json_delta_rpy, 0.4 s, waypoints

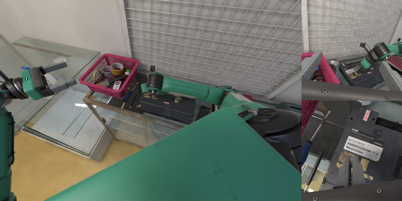R 547 -242 91, 51 -13 -85, -24 -97 0, 4. L 553 95 357, 19 -98 -7, -98 -19 0, 110. Camera 120 -33 643, 52 -26 -81, -45 -89 0

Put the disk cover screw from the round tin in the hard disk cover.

{"right": {"position": {"x": -24.6, "y": 15.4, "z": -0.8}, "rotation": {"roll": 0.3, "pitch": 0.4, "yaw": 2.1}, "grip": 0.06}, "left": {"position": {"x": 0.0, "y": 0.1, "z": 0.0}, "rotation": {"roll": 0.0, "pitch": -0.1, "yaw": 0.0}}}
